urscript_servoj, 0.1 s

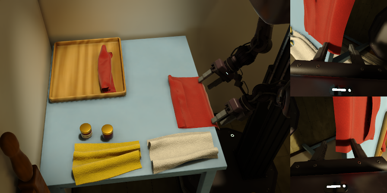R joints -37 19 -48 75 45 3 -61, 162 -147 -7, 71 0 -70, 70 0 71, 61. L joints 0 18 -113 67 71 -42 -22, 163 72 -2, 67 0 -75, -73 -18 -66, 54. Torso joints 944. Base. Camera 550 808 1039, -8 -65 -75, -99 12 0
servoj([-0.6392, 0.3242, -0.8376, 1.3134, 0.7827, 0.0473, -1.0620]) # right
rq_move(113) # right
servoj([0.0058, 0.3113, -1.9661, 1.1694, 1.2392, -0.7358, -0.3837]) # left
rq_move(130) # left
set_torso([0.944])
set_base([0.000, 0.000, 0.0000])

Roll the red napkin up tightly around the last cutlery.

servoj([-0.6381, 0.3266, -0.8369, 1.3183, 0.7806, 0.0424, -1.0638]) # right
servoj([0.0088, 0.3136, -1.9640, 1.1727, 1.2352, -0.7366, -0.3834]) # left
set_base([0.000, 0.000, -0.0001])
